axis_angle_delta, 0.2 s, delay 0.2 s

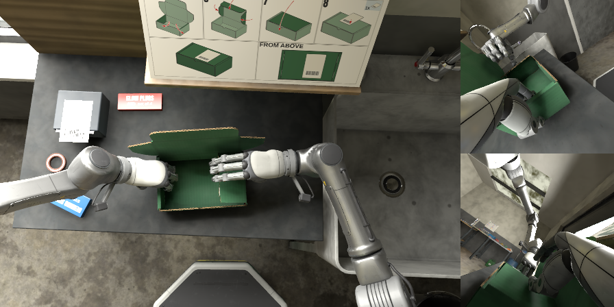R 522 -16 120, -7 82 -57, -5 57 82, 39, tips 15 30 132, 24 82 135, 6 89 135, -11 94 131. L 515 156 23, 1 -7 -100, -5 100 -7, 3, tips 17 -42 132, 29 -61 135, 6 -61 134, -11 -61 131. Base. Camera 381 -25 1079, 20 0 -98, 1 -100 1

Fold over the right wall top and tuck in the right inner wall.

right position: 0.1 -0.3 -0.5; gripper: 6.5; thumb: -0.4 -2.3 0.2; index: 0.0 0.5 0.1; middle: 0.0 -0.1 0.0; ring: 0.0 -0.5 0.0
left position: -0.1 0.0 -0.8; rotation: 0.22 0.72 -0.66 0.2; gripper: 0.0; thumb: 0.4 -3.4 -1.7; index: -0.7 2.0 -0.9; middle: 0.0 0.9 -0.4; ring: 0.0 0.4 -0.1
base: 0.0 0.0 0.0
